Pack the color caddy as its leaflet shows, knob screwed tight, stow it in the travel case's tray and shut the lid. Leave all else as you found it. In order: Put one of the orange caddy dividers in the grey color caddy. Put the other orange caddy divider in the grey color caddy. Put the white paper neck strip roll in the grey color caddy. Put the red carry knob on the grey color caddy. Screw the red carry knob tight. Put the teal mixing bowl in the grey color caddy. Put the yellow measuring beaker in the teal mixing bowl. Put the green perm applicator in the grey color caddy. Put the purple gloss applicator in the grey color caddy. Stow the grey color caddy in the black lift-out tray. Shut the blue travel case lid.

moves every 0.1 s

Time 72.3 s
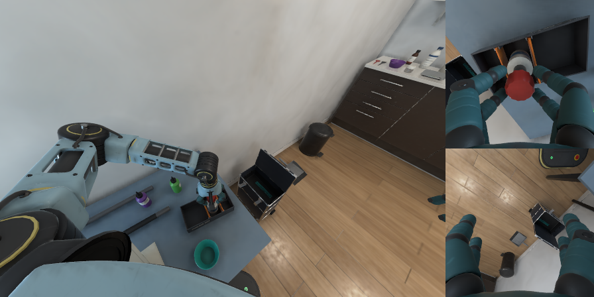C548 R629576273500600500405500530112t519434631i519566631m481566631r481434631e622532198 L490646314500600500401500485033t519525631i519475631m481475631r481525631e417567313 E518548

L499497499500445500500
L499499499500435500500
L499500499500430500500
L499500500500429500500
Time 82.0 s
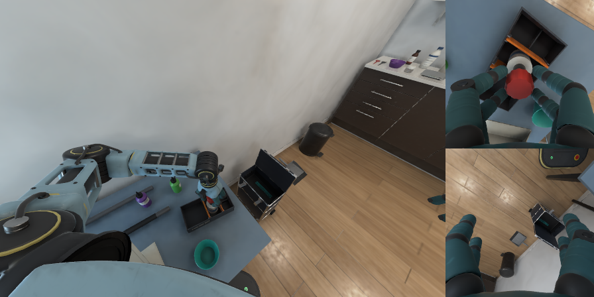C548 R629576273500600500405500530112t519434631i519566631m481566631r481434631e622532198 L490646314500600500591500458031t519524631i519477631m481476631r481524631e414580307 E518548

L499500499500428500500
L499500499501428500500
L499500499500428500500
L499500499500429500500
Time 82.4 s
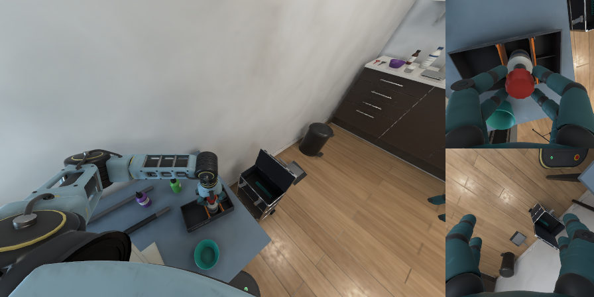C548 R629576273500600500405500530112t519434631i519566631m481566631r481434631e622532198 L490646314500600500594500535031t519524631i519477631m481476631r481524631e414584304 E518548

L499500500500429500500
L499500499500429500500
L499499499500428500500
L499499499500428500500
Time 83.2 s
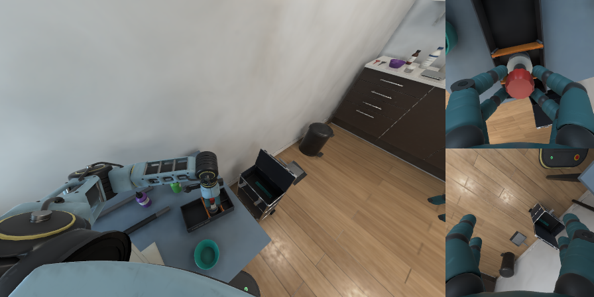C548 R629576273500600500405500530112t519434631i519566631m481566631r481434631e622532198 L490646314500600500475500597031t519524631i519477631m481476631r481524631e414592299 E518548

L499500499500454500500
Lm500504500r500495500
Lt500495500i500504500m500504500r500495500
Lt500496500i500504500m500504500r500495500
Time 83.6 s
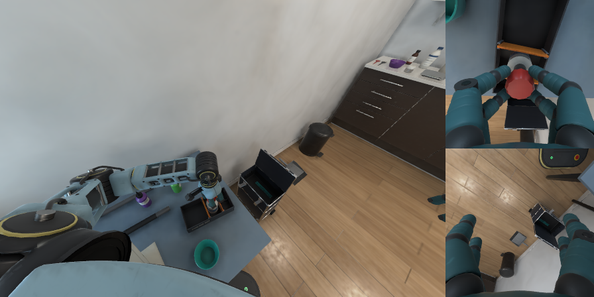C548 R629576273500600500405500530112t519434631i519566631m481566631r481434631e622532198 L490646314500600500439500580021t519518631i519481631m481480631r481518631e415594297 E518548

L499500499t500496500m500504500
L499501499t500499500i500503500r500497499
L499502499t500486494i500520491m500520491r500478490
L499503499t500476487i500535480m500535480r500464478
Lt500476487i500534479m500534479r500464478
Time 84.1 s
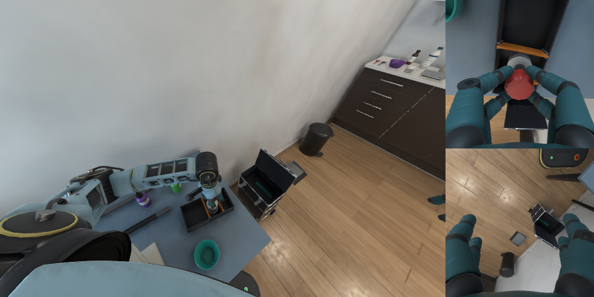C548 R629576273500600500405500530112t519434631i519566631m481566631r481434631e622532198 L490646314500600500439500580013t519514630i519485630m481485630r481515630e415594297 E518548

Lt499482492i500526486m500526486r500472485
L499502499t499481491i500529483m500529483r500469482
Lt499478488i500534479m500534479r500465477
Lt499476486i500536476m500536476r500462474
hold
L499502499i500537475m500537475
L499503499500506500500t499475486i500537474r500461472
L499502499500525500500
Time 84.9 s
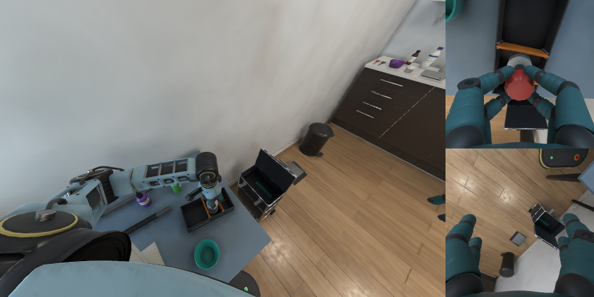C548 R629576273500600500405500530112t519434631i519566631m481566631r481434631e622532198 L490646314501600500440500580011t520513629i519486629m481486630r481514630e415594297 E518548

L499502499500544501500
L499502499500559501500m500538474
L499502499500566501500
L499502499500568500500
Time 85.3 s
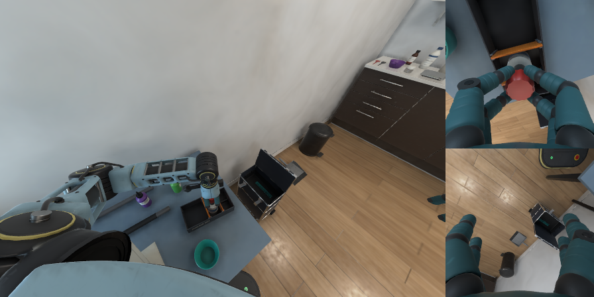C548 R629576273500600500405500530112t519434631i519566631m481566631r481434631e622532198 L490646314500600500480500598011t520513629i519486629m481486629r481514630e414591300 E518548

L499502499500569500500
L499502499500569500500i500536475m500537475r500462473
L499502499500570501500
L499502499501570500500
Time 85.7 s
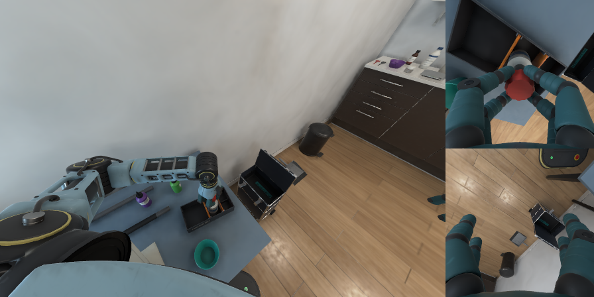C548 R629576273500600500405500530112t519434631i519566631m481566631r481434631e622532198 L490646314501600500560500580010t520512629i519486629m481486629r481514630e414587302 E518548

L499502499501569500500t498477487i500536476m500536476r500462474
L499502499501569500500
L499502499500569500500
L499502499500570500500
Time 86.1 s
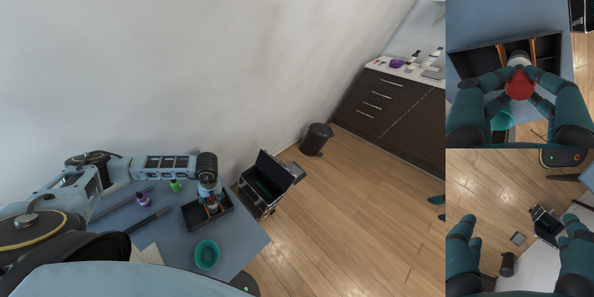C548 R629576273500600500405500530112t519434631i519566631m481566631r481434631e622532198 L490646314500600500598500518010t520513629i519486629m481486629r481514630e414584304 E518548

L499502499500570500500
L499502499501569500500
L499502499501569500500
L499502499501569500500
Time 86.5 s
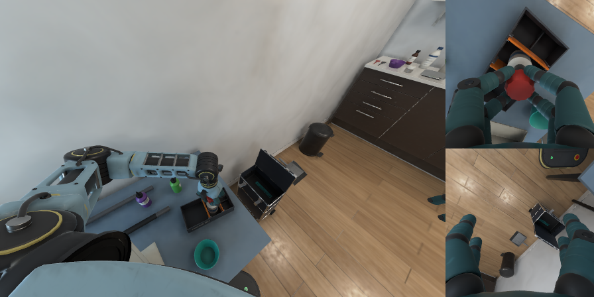C548 R629576273500600500405500530112t519434631i519566631m481566631r481434631e622532198 L490646314500600500589500454010t520512629i519486629m481486629r481514630e414581306 E518548

L499502499500563500500
L499502499500545500500
hold
L499502499500510499500
